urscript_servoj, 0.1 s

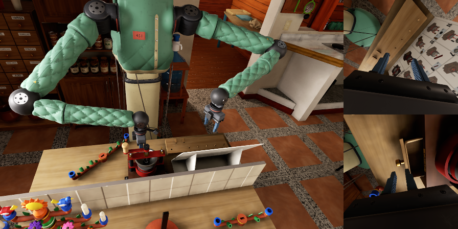R joints 56 40 -98 122 -129 80 -2, 491 -72 87, 0 0 -100, 100 0 0, 24. L joints 63 71 -92 132 64 -76 -1, 499 325 211, 0 0 -100, 91 41 0, 61. Torso joints 889. Base. Camera 1236 -127 975, -73 21 -65, 21 97 9
servoj([0.9812, 0.6906, -1.7151, 2.1210, -2.2475, 1.3941, -0.0393]) # right
rq_move(199) # right
servoj([1.0952, 1.2413, -1.6075, 2.3121, 1.1125, -1.3288, -0.0155]) # left
rq_move(114) # left
set_torso([0.889])
set_base([0.000, 0.000, 0.0000])

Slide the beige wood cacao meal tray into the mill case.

servoj([0.9518, 0.6700, -1.7389, 2.1590, -2.2964, 1.4149, 0.0248]) # right
servoj([1.0945, 1.2407, -1.6079, 2.3113, 1.1117, -1.3281, -0.0156]) # left
set_base([0.000, 0.000, -0.0001])
